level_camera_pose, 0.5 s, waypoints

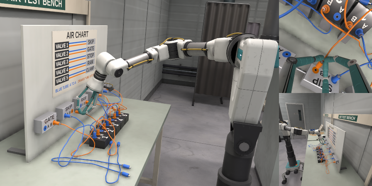R -250 466 1266, -38 92 9, -21 1 -98, 2, tips 0 -11 199, 1 2 199, -8 5 198. Base. Camera 607, 2 26 97, 100 -7 0
R437616567462592509479501402002t500500500i500500500m500500500 B500500500

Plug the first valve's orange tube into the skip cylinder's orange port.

R434616567463592509480501402000t500507498i492494496m507496498
